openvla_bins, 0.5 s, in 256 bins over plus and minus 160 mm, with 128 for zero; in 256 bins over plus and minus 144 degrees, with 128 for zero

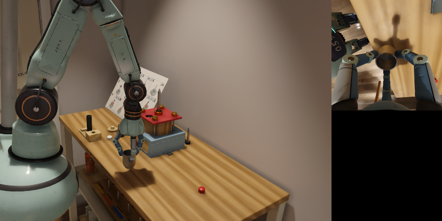R -134 162 1099, -11 93 34, 97 18 -16, 43, tips 0 -30 146, 26 14 146, -25 14 146. Base. Camera 641, 5 -93 -36

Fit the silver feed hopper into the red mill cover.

138 31 105 128 125 127 51 128 128 128 128 128 128 128 128 128 128 128 128
